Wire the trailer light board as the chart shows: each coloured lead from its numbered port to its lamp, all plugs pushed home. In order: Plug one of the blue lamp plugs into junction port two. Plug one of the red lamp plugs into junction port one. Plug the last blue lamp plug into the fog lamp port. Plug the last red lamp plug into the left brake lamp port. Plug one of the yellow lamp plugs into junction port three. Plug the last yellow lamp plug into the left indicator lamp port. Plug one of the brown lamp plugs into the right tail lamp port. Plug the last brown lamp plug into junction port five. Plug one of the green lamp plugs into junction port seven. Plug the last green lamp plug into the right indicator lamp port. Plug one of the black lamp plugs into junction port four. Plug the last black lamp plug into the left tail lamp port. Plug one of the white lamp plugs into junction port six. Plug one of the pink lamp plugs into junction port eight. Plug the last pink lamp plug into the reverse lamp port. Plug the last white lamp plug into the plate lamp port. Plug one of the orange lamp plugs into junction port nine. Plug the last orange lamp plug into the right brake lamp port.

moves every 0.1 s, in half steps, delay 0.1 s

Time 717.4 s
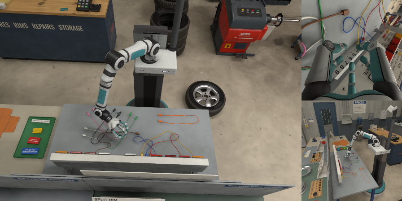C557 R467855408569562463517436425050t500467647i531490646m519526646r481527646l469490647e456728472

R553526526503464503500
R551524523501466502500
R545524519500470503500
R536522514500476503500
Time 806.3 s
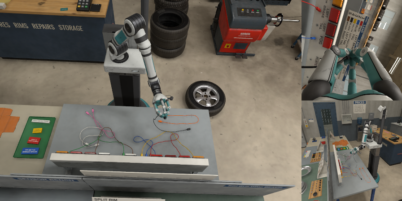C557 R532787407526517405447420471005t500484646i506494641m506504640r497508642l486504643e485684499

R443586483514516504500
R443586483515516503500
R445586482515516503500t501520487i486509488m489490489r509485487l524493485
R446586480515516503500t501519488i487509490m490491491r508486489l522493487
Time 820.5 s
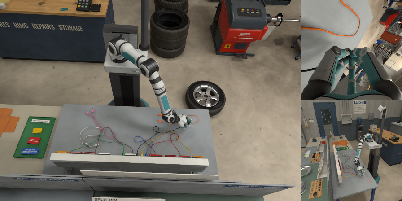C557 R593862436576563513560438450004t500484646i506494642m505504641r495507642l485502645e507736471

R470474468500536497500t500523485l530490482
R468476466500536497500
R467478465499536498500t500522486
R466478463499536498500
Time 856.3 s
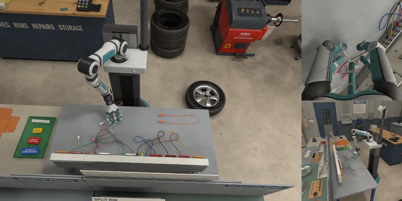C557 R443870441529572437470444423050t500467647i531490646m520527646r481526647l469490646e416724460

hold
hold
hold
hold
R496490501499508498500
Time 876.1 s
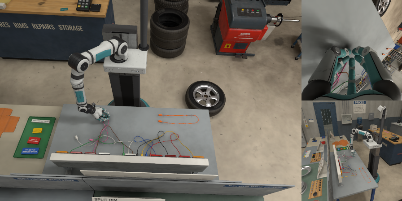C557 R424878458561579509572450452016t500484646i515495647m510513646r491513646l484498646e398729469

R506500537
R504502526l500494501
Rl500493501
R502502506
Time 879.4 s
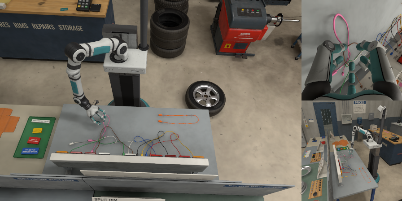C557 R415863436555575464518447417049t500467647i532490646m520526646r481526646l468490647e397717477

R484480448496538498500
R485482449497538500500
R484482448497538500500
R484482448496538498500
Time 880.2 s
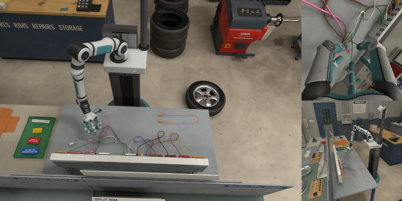C557 R407857410528572437469444423049t500467647i532490646m520526646r481526646l468490647e406713472

R486502441496538498500
R485508439497538500500
R487514442498536501500
R490522445497532503500
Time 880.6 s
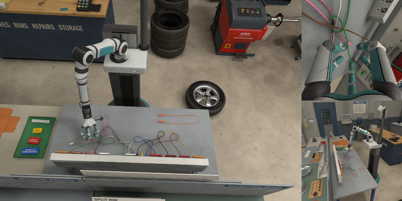C557 R403858396509571430448443436049t500467647i532490646m520526646r481526646l469490647e413717466

R492526454496526501500
R494526466497522500500
R497518479498514501500
hold
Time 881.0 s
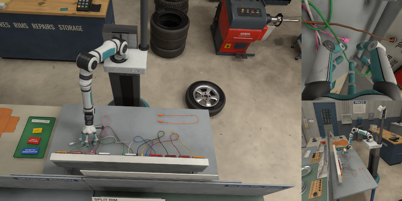C557 R401864387496570428437442448049t500467647i532490646m520526646r481526646l469490647e417724461

hold
R500498503
hold
hold
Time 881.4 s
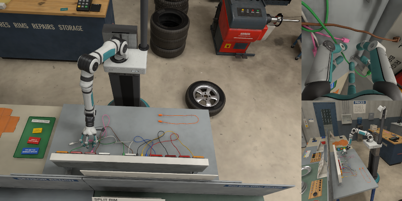C557 R401864386495569428437442448049t500467647i532490646m520526646r481526646l469490647e417724460

R503500495497500500500t500502500i499500500m499499500r500499500l502500500
R506502489493498501500t500505500i496502500m497497500r503496500l505501500
R508504485490494501500t500509500i492503500m495494500r505494500l508502500
R507506481490492501500t500510500i490503500m494492500r506492500l510503500
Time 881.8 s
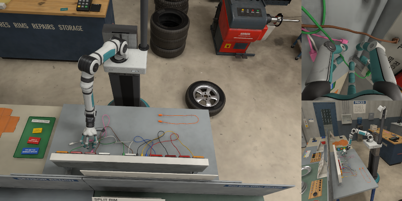C557 R402865383496566425438439450041t500472647i528491647m517524646r483523646l473491647e417726459

R509506479490494501500t500511500i489503500m493491500r507491500l511504500
R509506479489494499500t500505500i495501500m497496500r503496500l505502500
R508504482489494499500t500504500i495502500m497496500r503496500l505502500
R505504488492496499500t500503498i496501498m498497498r502497498l504502498
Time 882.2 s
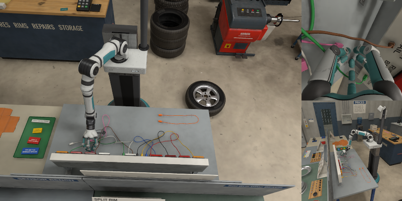C557 R404867378500560420441436452023t500482647i519493647m512517647r488517647l481494647e416732458

R503510495t500509496i488504494m493490494r507490494l512504494
R502518499t500501500i498501500m499498500r501498500l501500500
R501522502t500502499i496502498m498497498r502497498l504501498
R500522503t500506497i491503495m494492495r506492495l510503495
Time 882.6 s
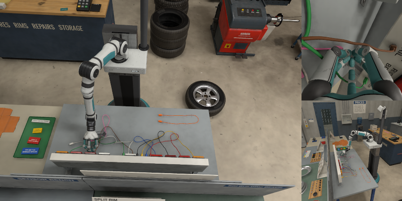C557 R405870377501559419441435452012t500486645i513496645m508512644r492512644l487496645e416736457

R500518503t500497501i503499502m502502502r498502502l497499502
R500514503t500492503i508497504m504506504r495506504l492497504
R501508502t500487503i511496503m507509503r493509503l488496503
Rt500484501i511496501m507510501r493510501l488496501
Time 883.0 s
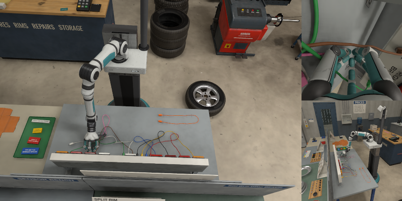C557 R405874377501559419441435452021t500480647i518494646m511515646r489515646l483494647e416740456

Rt500484500i510497500m507509500r493509500l489497500
Rt500487499
Rl493497501
Rt500497500l494497501
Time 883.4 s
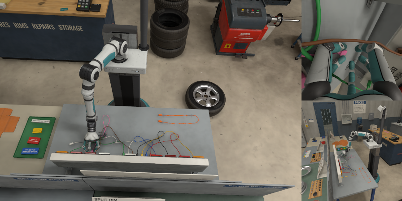C557 R405874377501559419441435452046t500463646i527491646m517523646r483523646l473492646e416740456

Rt500506499i491503497m494493497r506493497l509502497
R500498503t500518494i478507489m486482489r514482489l524508488
Rt500526488i468510480m480473480r520473480l534511479
R498498504t500522489i475508482l527509482
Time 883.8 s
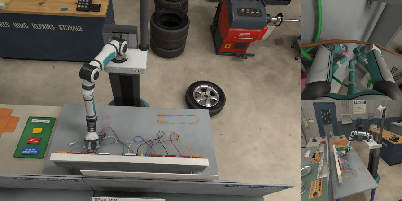C557 R405874377501559419441435452011t500480640i508497637m506508638r494508637l491496637e416740456

R500500503t500491506i520494509m511515509r489516509l481494509
R500502503l478495511
R501506502
R500508500t500497502i504499504m502503503r498503503l495499504
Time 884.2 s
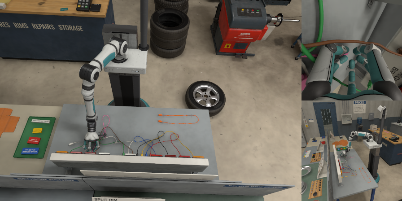C557 R405875378501559419441435452037t500472646i525491645m515521646r485521646l476492645e416741456

R500506500t500503501i495502501m497496501r503495501l504502501
R500504503t500507500i490503500m494492500r506492500l509503500
R500506506t500510500i489504500m493491500r506491500l511504500
R500504506t500511500i495502500m497496500r503496500l502501500
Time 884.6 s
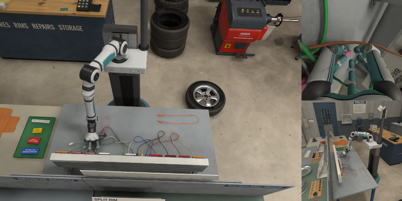C557 R405877378501559419441435452024t500478647i518494647m511515647r489516647l481494647e416742456

Rt500498500i495502500m497496500r503496500l498499500
R500500503t500506496i491503495m494492495r506492495l512502494
Rt500507496i490503495m494492495l514502495
Ri493502496l512502496
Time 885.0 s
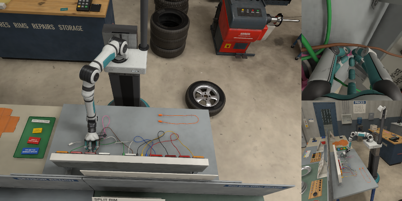C557 R405877378501559419441435452010t500483645i510496644m506509644r493509644l485498646e415743456

R501492502t500505499r503497498
R501484504
R501472510
R500460516
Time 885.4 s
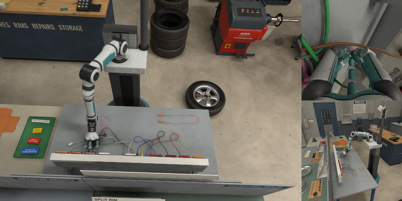C557 R405874379500559419441435452008t500485646i509496644m506509644r494509644l486498646e416739456

R500458518m497496498
R499462517
R501478510
R501492504t500504498i496502498r503496498l509500496
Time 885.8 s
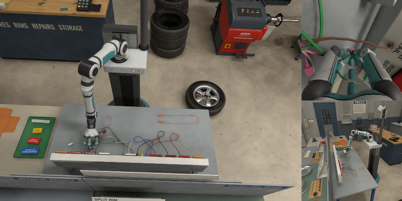C557 R405867382500559419441435452008t500485646i509496644m506508645r494509644l486498646e415732458

Rt500505497i495503497m496495496r504495497l510500495
Rt500503498i497502498m497496497r502497498l508500496
Rt500503498r502497498
Rt500503499i496503498m496495497r503496498l507502497
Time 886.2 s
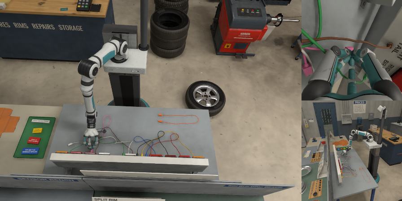C557 R405867382500559419441435452007t500486645i508496644m506508644r494508644l490496645e415732458

R498498501t500504498i495503497m496494496r504495496l507503496
Rt500505498i494503497m495493496r505494496l508503496
Rt500506497i492504496m494492495r505493495l509504495
Rt500506497i491504495m493491494r506492495l509504494
R500498503t500507496i490504494m493490493r507491494l510504493
Rt500508496i489505493m492489492r508490493l511505493
R499508496i490504493r507490493
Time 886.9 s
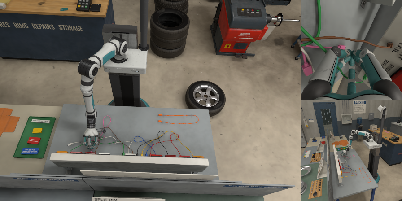C557 R405867382501559419441435452005t500487645i507496644m506508645r494507644l492496644e415732458

R500526484t500507497i491504494m493491493r506491494l509504494
R500536484t500506497i493504495m494492494r506492495l508504495
R500534494t500505498i494503497m495493496r505494496l507504496
R501526502t500504498i495503498m496494497r504495497l505503497
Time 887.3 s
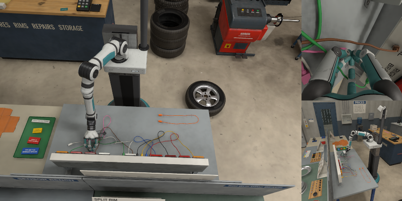C557 R404873379501559419441435452005t500487645i507497644m506508645r494507645l492496645e415739456

R501516502t500503498i497502498m496495497r503496497l504503497
R500508503t500501499i499501498m498497497r502498498l502502498
R501504504t500493500i509498500m504505499r496506500l492498500
Rt500484501i519495502m511515501r489515501l482495502
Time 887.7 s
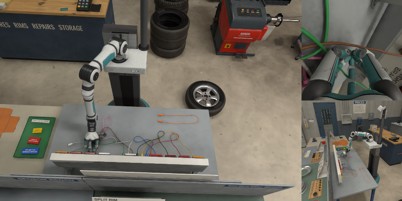C557 R404876379501559419441435452007t500486645i508496645m507509645r494509645l491496645e415742456

R501498502t500482501i522494502m512517501r487517501l479494502
R501496502t500484501r487517502l478493503
R500496503t500488501m505507501r490513501l480493503
R500494503t500492500i505498500r493509500l484494503
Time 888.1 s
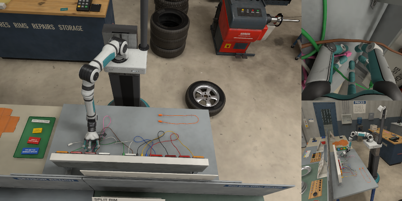C557 R404876379501559419441435452046t500469646i529491646m518525646r482526646l473492645e415741456

R500490503t500494500r496505500l490496502
R500480503t500498500i499500500m499498499r499502500l496497501
R500468503t500511497i486505495m491488494r509488496l514503496
R500470503t500522492i474509487m484478486r518476488l530509487
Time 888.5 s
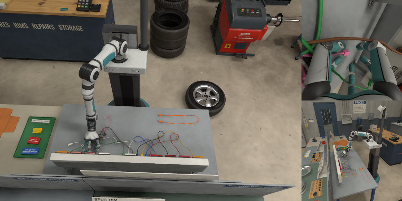C557 R404873379501559419441435452055t500463646i531490646m518525646r477531646l464488647e415737457

R501484502t500528487i467511479m480473479r522469480l537512479
Rt500493503i512496505m508511505r496506504l491498504
hold
hold
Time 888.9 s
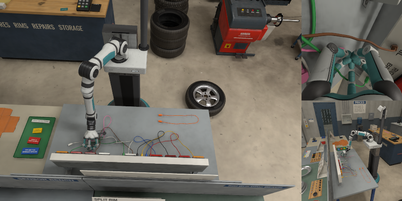C557 R405870379500559419441435452021t500478642i515494640m509513640r489515640l485495640e416735457

hold
R498476507500504500500t500499501
R496458511501512502500
R492454518504522502500
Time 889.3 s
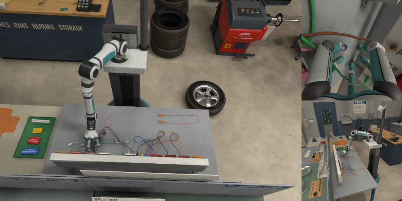C557 R404867380498559419440435454049t500467646i531490646m519526646r481526646l469490646e417731458

R488464523507528499500
R486478520506530498500
R486494515504528499500
R487510503504522499500
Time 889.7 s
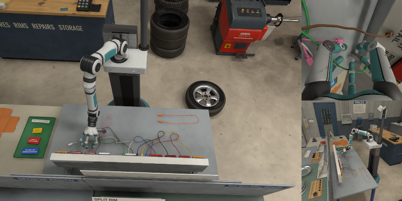C557 R401861384483563424431437464049t500467647i531490646m519526646r481527646l469490646e422724459

R490520495504516499500
R493516495
hold
hold
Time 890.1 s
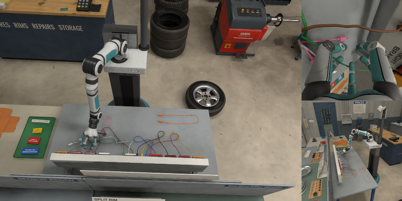C557 R399864383476564427427438469049t500467647i531490646m519526646r481527646l469490646e423726457

hold
R507510484500498500500
R513524465500496500500
R511538464500496500500
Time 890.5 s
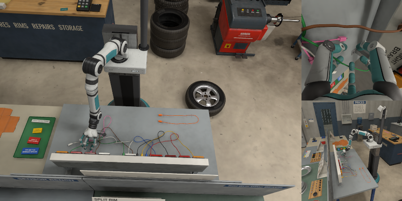C557 R400866381477564427428438469049t500467647i531490646m519526646r481527646l469490646e424730456

R508544475500496500500t500502500i499501500r500499500l501500500
R504538489t500502499i497501499m499498499r501498499l503500499
R502526499t500508497i489504496m493491496r506491496l511503496
R501516504t500502500i498500500m499499500r501498500l502500500
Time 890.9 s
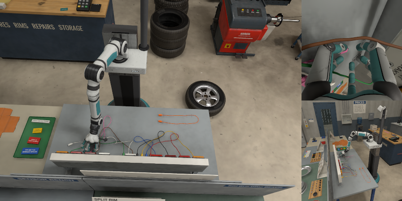C557 R401875375478565427428439467046t500469646i529491646m518525646r482525646l470490646e424738453

R501508504t500504501i498501501m499498501r501498501l503501501
R501506504t500505501i497501502m498498502r502497502l503501502
R501506504t500509500i492503501m495494501r505493501l507502501
Rt500511501i490503501m494492501r506491501l509502501
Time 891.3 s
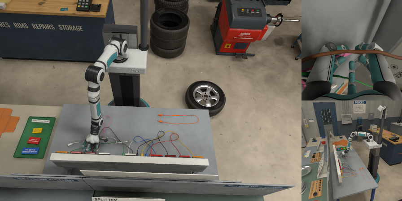C557 R402877376478565427428438467035t500476646i524492646m515521646r485521646l476493646e424740453

R500500503t500503500i493502500m494491500r506491500l502499500
Rt500511495i485505492m491487493r509487492l516503492
Rt500521488i474508483m485479484r515479483l529506483
R500494503t500515492i484505490m492488490r509488490l522503489
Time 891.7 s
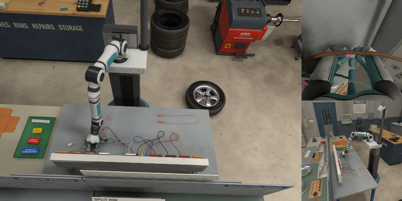C557 R402877376478565427428439467010t500483646i511496643m507509643r493508643l481499645e424740453

R500484503t500513493m494492493l520499490
R499468498t500515491i488506491m492489491r509488490l523498487
R497456497t500518489i485507488m490486488r511485487l526499484
R497452497r510485488
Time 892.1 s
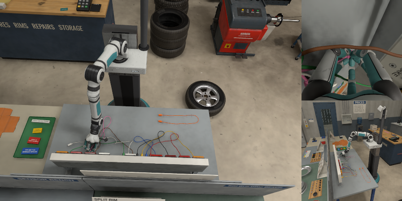C557 R402873376478564427428438467007t500484646i506496641m506507642r495508642l484503644e425735454

R497458497l525499485
R499476498
hold
hold
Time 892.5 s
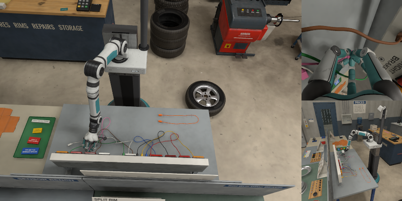C557 R401866375478565427428439467006t500484646i506495641m506506642r495508642l484503644e425730455

hold
hold
hold
hold
R498478504
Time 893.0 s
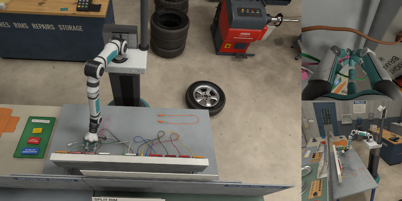C557 R401866375478565427428439467006t500484646i506495641m506506642r495508642l484503644e425730455

R495458507
R489438512t500519488i483508487m489486487r511484486l527499483
R483424514498500501500t500518489i485508489m490488489r510486488l525499485
R477410517t500519488i483508487m489486487r511484486l527499483
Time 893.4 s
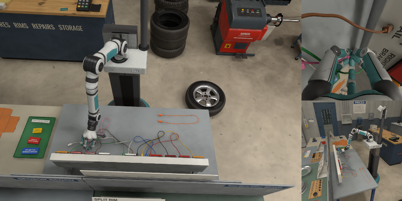C557 R399854377478564426429438467006t500484646i506495642m506506642r495508642l485503644e425719460

R477400520t500522486i481509484m487484484r513482483l530500480
R487396525t500524484i478510480m485481481r514479480l532500476
R507400526498500501500t500525483i477511479m485481480r515478479l534500475
R541418526496498501500t500521486i481509484m487485485r512481483l529499480
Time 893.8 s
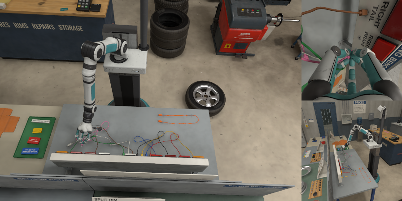C557 R397832382478563426429437468005t500485645i506495641m505505641r495508642l485504644e426701471

R575442525496496501500
R595468524496496501500
R604490519496494501500t500522485i479510482m487484483r513480481l531499478
R605510515498494501500t500525483i477511479m485482480r515478478l533500475
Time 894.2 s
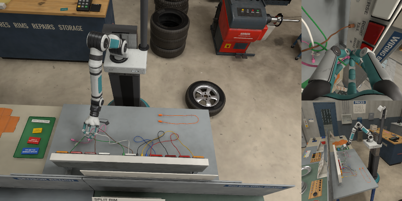C557 R416824386480561423431436467005t500485645i506495641m506505641r496508642l485504644e437693475

R604522513498494501500
R600536509496494501500
R595548506496496501500m485482481
R588560501497496500500
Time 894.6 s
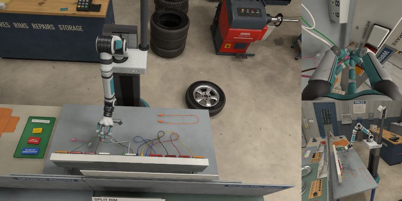C557 R438832387483559421433434466005t500485645i506495641m506505641r496509642l486505644e449698469

R580570497497494500500
R566582491496496501500
R552590484497498500500
R537588481499498498500
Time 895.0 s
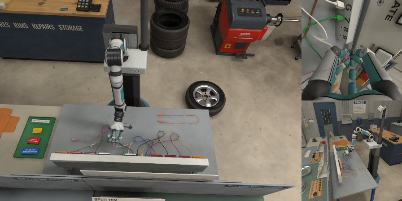C557 R453849385485557419434433466005t500485645i506495641m506505641r496509642l486505643e459714459

R523580480497498500500
R511566482
R504548486
R499526493
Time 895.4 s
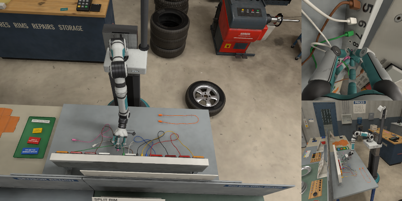C557 R457864380485556418434433466005t500485645i506494641m506505641r497509642l486505643e462729453

hold
hold
hold
R500512500490500501500
R504524499480500504500
